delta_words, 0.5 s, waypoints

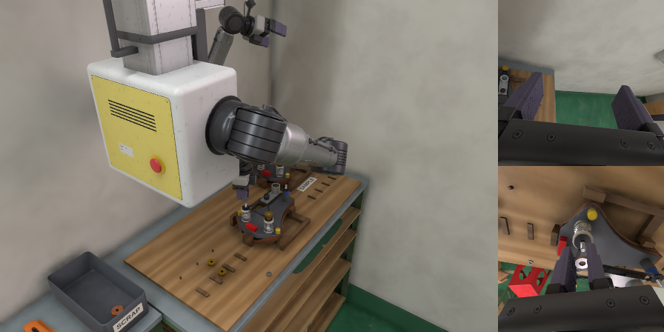R -32 788 1130, 0 100 0, 21 0 98, 18. L 85 281 1381, 84 39 39, 54 -49 -68, 94. Base. Camera 972, -1 51 86, 100 1 0

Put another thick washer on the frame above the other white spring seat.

R down 11 away 1 tipaway 0 close 8
